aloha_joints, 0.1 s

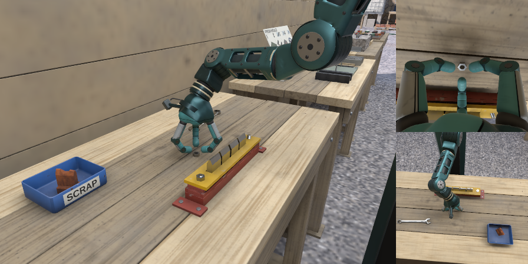R joints 37 10 72 40 -76 94, 410 -162 16, 0 0 -100, -76 -65 0, 30, tips 0 -23 136, 20 12 136, -20 12 136. Torso joints 815. Base. Camera 301 563 389, 13 -91 -40, -99 -15 1
[0.642, 0.166, 1.264, 0.700, -1.321, 1.648, 0.20, 0.000, -0.023, 0.136, 0.020, 0.012, 0.136, -0.020, 0.012, 0.136, 0.815, 0.000, 0.000, 0.000]

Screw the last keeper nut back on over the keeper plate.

[0.648, 0.189, 1.175, 0.720, -1.297, 1.576, 0.20, 0.000, -0.023, 0.136, 0.019, 0.012, 0.136, -0.021, 0.012, 0.136, 0.815, 0.000, 0.000, 0.000]
